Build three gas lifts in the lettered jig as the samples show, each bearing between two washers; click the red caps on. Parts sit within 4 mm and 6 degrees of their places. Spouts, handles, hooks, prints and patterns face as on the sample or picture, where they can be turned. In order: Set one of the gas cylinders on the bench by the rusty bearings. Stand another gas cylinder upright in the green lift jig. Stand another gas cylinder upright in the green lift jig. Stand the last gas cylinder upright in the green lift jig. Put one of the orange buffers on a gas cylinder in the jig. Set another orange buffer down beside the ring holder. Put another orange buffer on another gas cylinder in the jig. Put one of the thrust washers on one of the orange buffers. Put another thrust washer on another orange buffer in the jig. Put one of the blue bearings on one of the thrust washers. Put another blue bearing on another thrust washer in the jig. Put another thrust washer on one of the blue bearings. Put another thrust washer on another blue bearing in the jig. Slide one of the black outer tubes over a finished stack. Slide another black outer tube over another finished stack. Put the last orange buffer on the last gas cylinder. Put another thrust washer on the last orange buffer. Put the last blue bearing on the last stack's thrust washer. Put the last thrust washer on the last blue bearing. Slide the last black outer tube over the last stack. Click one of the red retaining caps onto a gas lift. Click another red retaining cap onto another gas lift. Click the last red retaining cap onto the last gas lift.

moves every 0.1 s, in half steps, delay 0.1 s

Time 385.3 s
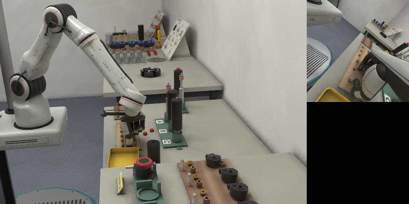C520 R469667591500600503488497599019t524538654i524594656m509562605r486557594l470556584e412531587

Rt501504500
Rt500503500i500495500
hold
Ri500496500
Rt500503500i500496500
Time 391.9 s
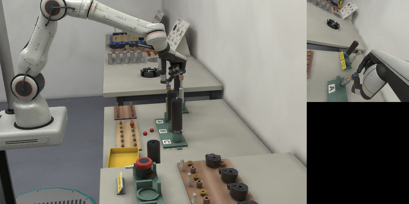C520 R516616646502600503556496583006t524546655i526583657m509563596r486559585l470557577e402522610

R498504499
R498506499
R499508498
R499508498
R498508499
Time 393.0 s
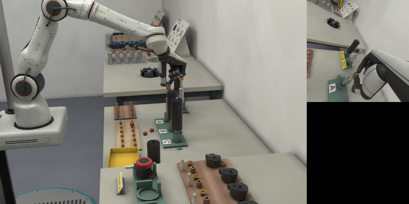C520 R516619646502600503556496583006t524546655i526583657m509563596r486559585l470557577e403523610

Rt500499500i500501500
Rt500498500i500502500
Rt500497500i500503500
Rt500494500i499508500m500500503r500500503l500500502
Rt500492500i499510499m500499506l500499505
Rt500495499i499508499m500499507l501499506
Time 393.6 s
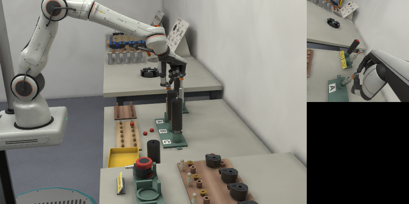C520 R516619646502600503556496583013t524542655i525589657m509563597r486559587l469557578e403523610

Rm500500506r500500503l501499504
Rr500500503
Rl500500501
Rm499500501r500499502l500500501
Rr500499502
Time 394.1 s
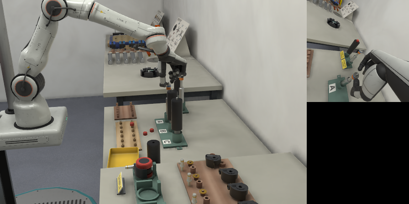C520 R516619646502600503556496583019t524538654i524595656m509562605r486558592l469556584e403523610

R498496499
Rr500499502
R498496499
R498492499
R498482499
R499468498
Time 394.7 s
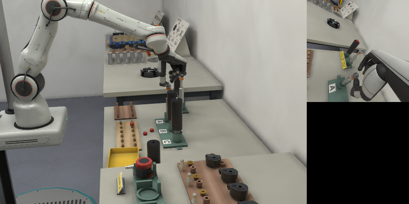C520 R516617646502600503556496583019t524538654i524595656m508562605r486557594l470556584e402522610

R499450498
R498444499
R498456499
R498472499499500502500
hold
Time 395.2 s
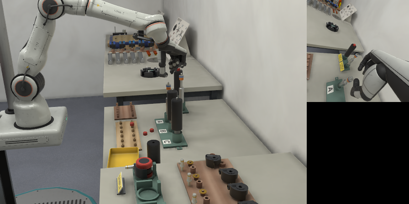C520 R516606645502600503556497583019t524538654i524595656m508562605r486557594l470556584e400521610

hold
hold
Rt500500501i499502502
Rt500493509i497511512
Rt499474521i496530521
Rt500462521i496541517
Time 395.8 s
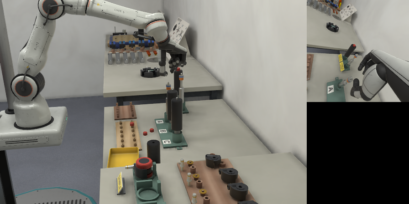C520 R516606646502600503556497583027t524534660i522602665m508562605r486557594l470556584e400521610

Rt500459512i500535508
Rt498472501i502523499
hold
Rt498493498
hold
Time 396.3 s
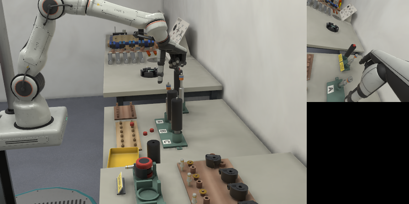C520 R516606646502600503556497583097t522487676i522648676m508562605r486557594l470556584e400521610

hold
hold
R497498482t500510502i500495502
R492498460t500516502i500490502
R488498432t500516501i500489501
R485498413t500511500i500490500
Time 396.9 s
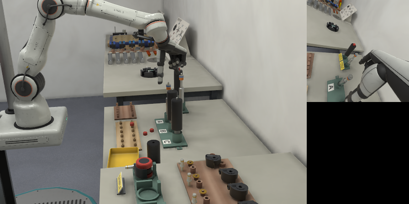C520 R515606640502600503556497583084t522496677i522640678m508562605r486557594l470556584e399521608

R482498400t500510500i500489500
R482498395498500501500t499512500i499487500
R482498393t500512500i500487500
R482498393t500510500i500488500
R482498395t500509500i500488500
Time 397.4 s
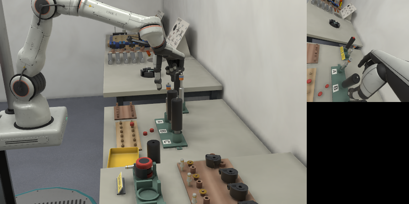C520 R511606612502600503556497583057t521514677i522622678m508562605r486557594l470556584e397520601

R482500395t500508500i500490500
R482500393497500503500t500506499i500492499m500500499r500500499l501500499
R482500393t500498500i500499500m501500500r499500500l501500500
R484502396t500501500i500499500
R482508395t501510499i501489499m500500499r500500498l500500499
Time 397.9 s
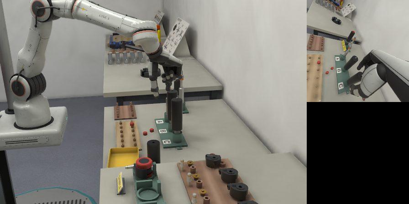C520 R506606584501600502556497583044t522521677i522610678m509562605r486557593l470556584e399523592

R483512398498500501500t500502500i500499500m500500501r500500501l500500501
R483516398r500500501
R483520398r500500501l500500501
R483522398498500501500t500498500
R483522398
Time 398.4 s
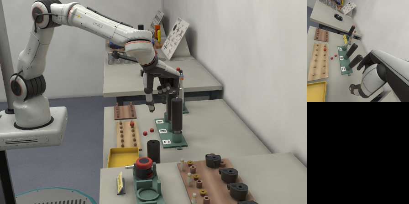C520 R501610555501600502556498583041t521523677i522609678m509562606r486557594l470555585e404529580

R482522400
R483524406
R485528419496500501500
R491532450
R497532482
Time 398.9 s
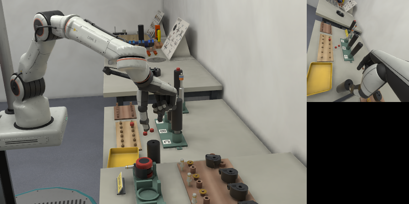C520 R497618530500600501556499583041t522523677i522609678m509562606r486557594l469555585e408537568

R498518499
hold
hold
hold
R499498502
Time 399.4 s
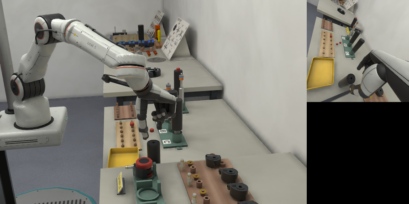C520 R497621529500600500556500583041t522523677i522609678m509562606r486557594l469555585e408538567

hold
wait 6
R499496504
hold
hold
hold
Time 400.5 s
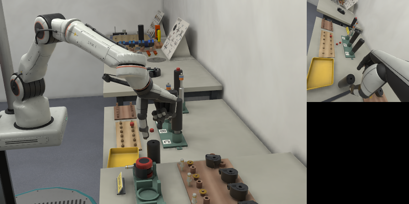C520 R497621530500600500556500583041t522523677i522609678m509562606r486557594l469555585e408538568

R497512503
R497528503
R497546503
R499552502500502500500
R498548501
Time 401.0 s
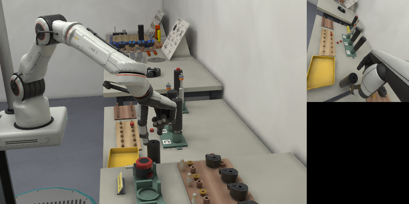C520 R497630530500600500556500583041t522523677i522609678m509562606r486557594l469555585e409539567

R498532501
R498514501
hold
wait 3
Rt500507500i500495500
Rt500513500i500489500
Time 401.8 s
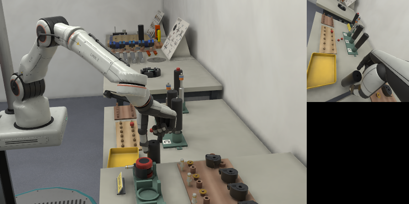C520 R497635530500600500556500583041t522523677i522609678m509562606r486557594l469555585e410540566

Rt500513500i500489500
Rt500512500i500489500
Rt500500499i500499500
Rt500508498i501491498m500500497r500501497l501500498
R499500502t501518495i502482495m500499495r500500496l501501496
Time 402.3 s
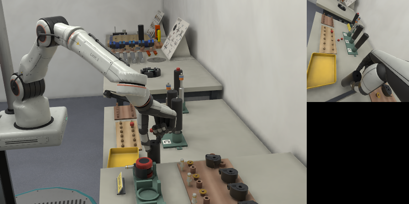C520 R497635530500600500556500583026t522534676i522599678m509562605r486557593l470556584e410540566

Rt502524494i503477494r500500496
Rm500500495r500500496l501501496
Rt502524494i503477494m500500495r500500496l501501497
Rr500500496l501501497
Rm500500496r500501496l500501497
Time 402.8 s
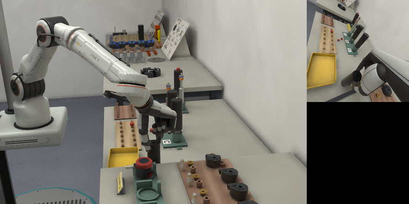C520 R497635530500600500556500583023t522535676i522598678m509561597r486557587l470557578e410540566

Rm500500496r500501496l500501497
R498490501
R498478501m500500496r499501496l500501497
R498456506
R500432515m500501497r499501497l500501497
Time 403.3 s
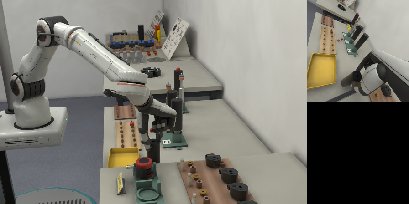C520 R497631530500600500556500583023t522535676i522598678m509562591r486558581l469559574e409539567

R502416536m500502498r500502498
R507418562
R512424584
R513426589
R511424588
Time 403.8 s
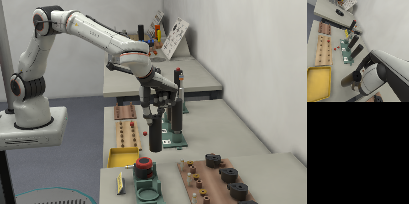C520 R500611547500600499556501583024t522535676i522598678m509564589r486560579l469559572e404530578

R511424588
R511424588
R511426588
R511426588
R511426586
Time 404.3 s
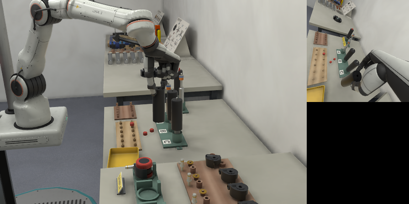C520 R503592571500600499556501583024t522535676i522598678m509564589r486560579l469559572e399523590

R509426586
R509426586
R511428588
R511432593
R512448597
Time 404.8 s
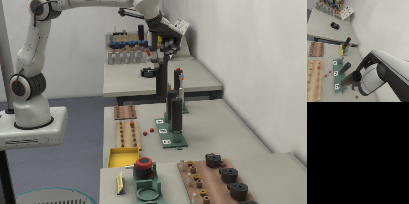C520 R507574594499600499556501583024t522535676i522598678m509564589r486560579l469559572e396520598

R514466606
R513484610
R513496610
R513504610
R513508608
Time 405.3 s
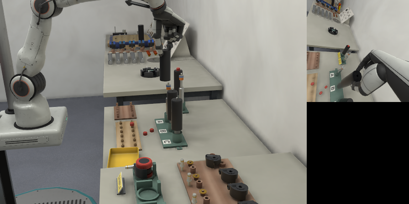C520 R512571624499600499556501583024t522535676i522598678m509564589r486560579l469559572e396520605

R514510606
R512512599
R508516575
R504526538
R502524509
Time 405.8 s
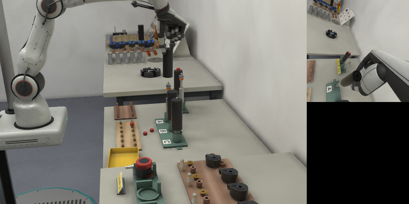C520 R515577647499600499556501583024t522535676i522598678m509564589r486560579l469559572e398520611

R501512498
hold
hold
hold
hold
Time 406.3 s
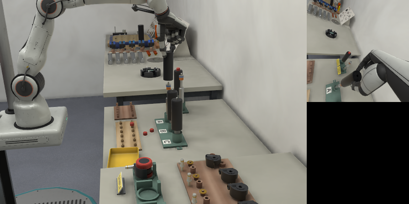C520 R515579647500600500556500583024t522535676i522598678m509564589r486560579l469559572e398520611

R497494497
R497494495
hold
hold
Rt503524494r499501500
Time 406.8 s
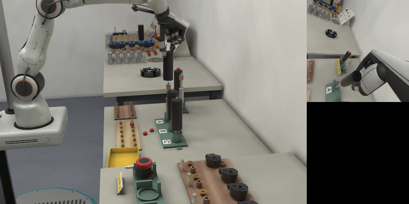C520 R515579646500600500556500583024t521535676i522598678m509564589r486560579l469559572e398520611

hold
hold
hold
hold
hold
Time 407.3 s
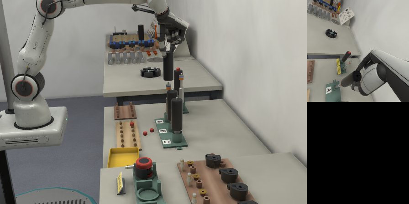C520 R515579646500600500556500583024t522535676i522598678m509564589r485560579l469559572e398520611

R498512499
R496532499501498502500
R496554499
R499566498
R496572499
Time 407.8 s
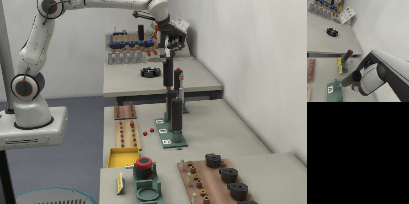C520 R515590646498600500555501583024t522535676i522598678m509564589r485560579l469559572e399521611

R496572499
R498570499
R498568499
R498554499
R498536499
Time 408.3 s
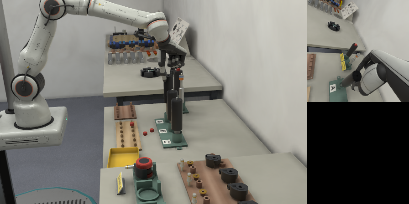C520 R515610646498600500556501583024t522535676i522598678m509564589r485560579l469559572e402522611

R498514499
hold
R497494497
hold
hold
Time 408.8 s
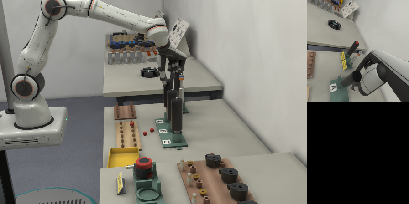C520 R515613646499600500556501583024t522535676i522598678m509564589r485560579l469559572e402522611

R498498499
R498500499
R498502499
hold
R498498499
R498498499
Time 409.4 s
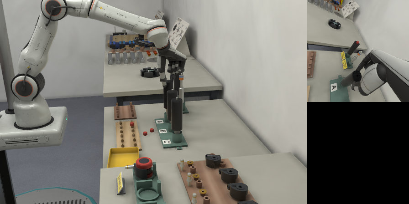C520 R515614646499600500555501583024t522535676i522598678m509564589r485560579l469559572e402522611

R498498499
R498498499
R498500499
R498502499
R499504498
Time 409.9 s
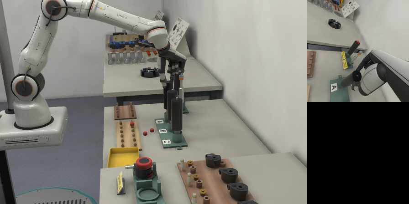C520 R515616646498600500556501583024t522535676i522598678m509564589r485560579l469559572e403522611

R499504498
R498504499
R498502499
hold
hold
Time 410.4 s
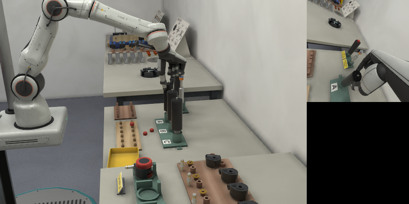C520 R515618646499600500555501583024t522535676i522598678m509564589r485560579l469559572e403523611

hold
R498498499t502515497i502486497
Rt500502500i500498500
R496494499t500499500i500501500
Rt500499500i500501500
R498492499t500498500i500502500
R499488498t500498500i500502500
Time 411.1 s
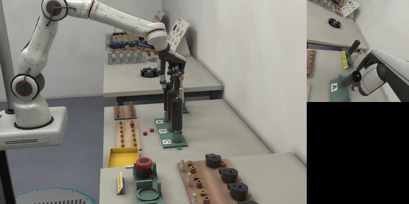C520 R515617646499600500556500583028t522533677i522600678m509564589r485560579l469559572e403523611

R499470498t500492500i500508500m500499505r500499502l501498503
R498452499t500491500i500508500m500498510r500499505l500498505
R498448499m500497511r501496507l501497508
R498458499m499500509r500498508l501498507
R498476499m499501506r500500506l501500504
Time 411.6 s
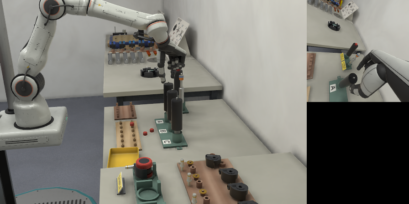C520 R515607646499600500555500583040t522524677i522609678m509561601r486557587l469556580e401521611

Rm500501504r500500506l501500502
Rt499500500r500500503l500500502
Rr500500503l500500502
R499498498i499501500m500500501r500500502l500500502
Rt500496501i499506501
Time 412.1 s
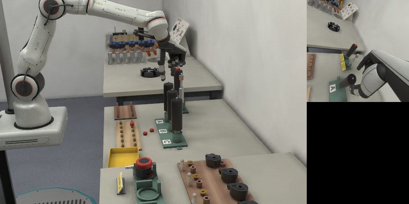C520 R515606646499600500556501583041t521523677i522609678m509562605r486558593l469556583e400521611

Rt500484502i499519502
Rt501474501i500529500
Rt501471499i501527498
Rt500476496i501521496l501499501
R498498499t500486497
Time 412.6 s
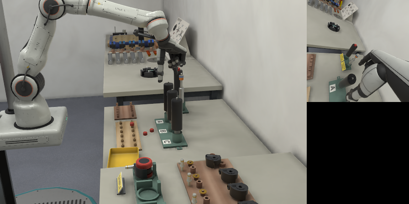C520 R515606646499600500556500583091t522491677i521644678m509562605r486557594l469556584e400521611

hold
Ri500501500
hold
R496498499t500508501i500497501
R483498493t500513502i500493502
R467498484t500516501i500489501
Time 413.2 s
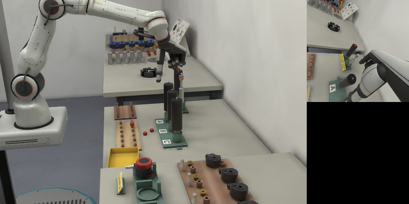C520 R514606646499600500555501583094t522489676i522645677m509562605r486557594l470555585e399521611

R445500474t500513500i500489500
R428504467502500499500t500510500i500492499
R419520463t500511500i500492499
R419538463t500513500i500488500
R428558467500500500500t500511500i500488500
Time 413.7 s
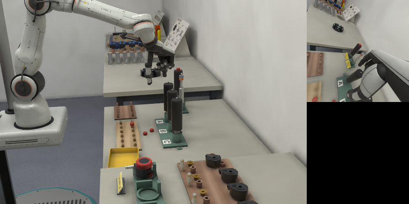C520 R497609638500600502556499583065t522509677i522629678m509562605r486557594l470555585e383515609

R439570473t500509499i500487500
R444580476500500500500t500508494i500488494
R448584477t500509488i500488488
R448582477500500500500t500508486i501488480
R448582477t500504491i502489485
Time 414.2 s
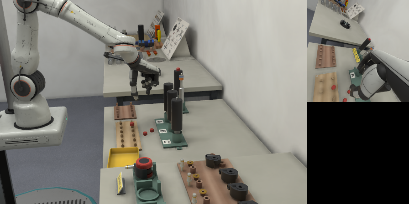C520 R482630632501600502556497583037t522526668i522607669m509562605r486557594l470555585e378514608

R455578481501500498500t501505489i502490491
R465570484t502509492i501497498
R478554490t501505494i501497500
R491536495i500498500
R496518499t500500499
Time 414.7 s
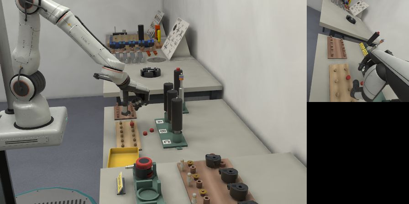C520 R472648628502600503556496583023t524535655i524596657m509562605r486557594l470555585e383515606

Rt500501500
Rt501505500
R500498500t500504500i500497499m500500499r500500499l500500499
Ri500499500m499500500r500500499l500501500
Rt500501499i500497499m500500499
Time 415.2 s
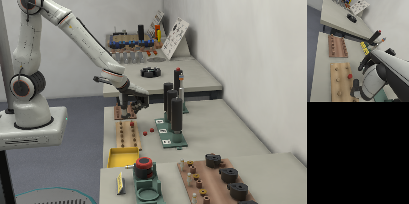C520 R472650628502600502556497583018t524538655i524594656m509562605r486557594l470555584e383516606

Rt501504498i501496498m500500497r500501497l501501497
R499500502t500501500i500501500m500500501r500500501l501500500
Rt500500501r500500501
Rl500499502
hold
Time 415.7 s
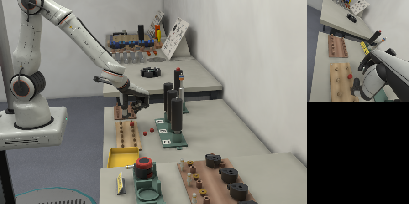C520 R472650628502600502556497583017t524540655i524594656m509562606r486557594l470555585e383516606

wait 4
R496512505
R495528511502500501500
R494544513
R495552511
R496548507
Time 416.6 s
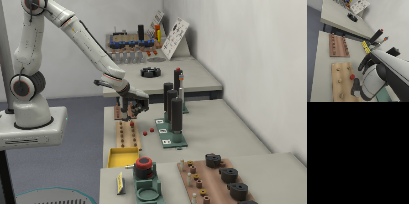C520 R472657630501600503556497583017t524540655i524594656m509562606r486557594l470555585e390517606

R498534501
R498516499
hold
hold
hold
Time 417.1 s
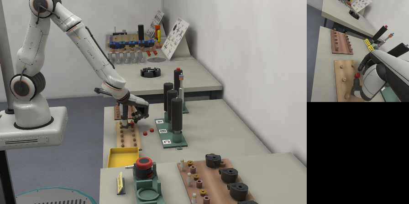C520 R471664631501600503556497583017t524540655i524594656m509562606r486557594l470555585e394519605

hold
Rt500506500i500495500
hold
Ri500495500
Ri500495500
Ri500495500
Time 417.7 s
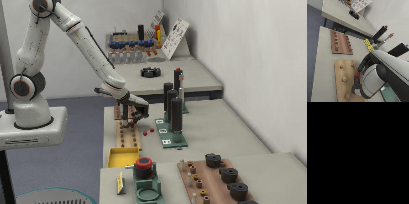C520 R471664631502600503556496583009t524545655i525590657m509561605r486557594l470555585e394519605

Rt500501500i501494500
Rt500502500i501494500
Rt500503500i501494500
Rt500500499i500499499
Rt501503498i501497497m500500498r500500498l500501498
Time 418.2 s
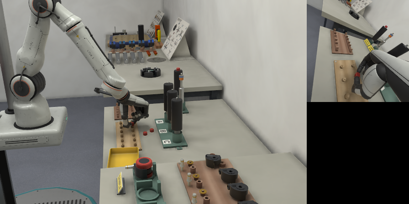C520 R471663631502600503556496583005t524546655i526584658m509561605r486557594l470555585e394519605

Rt501505497i501495496m500499495r500500496l501500496
Rt501506497i501494497r500500496l501501496
Rt501507498m500500495r500500496l501501496
Rm500500495r500500496l501501496
Ri501494498r500500496
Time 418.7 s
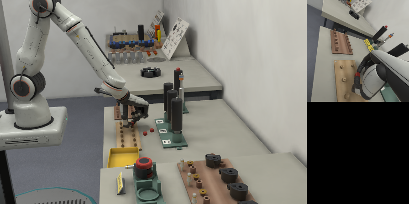C520 R471664631502600503556496583004t524547654i526583656m509561599r486557589l470557580e394519605

Rm500500496r500501496l500501497
Rm500500496r499501496l500501497
R498494499
R498484499m500501496r499501496l500501497
R500464500
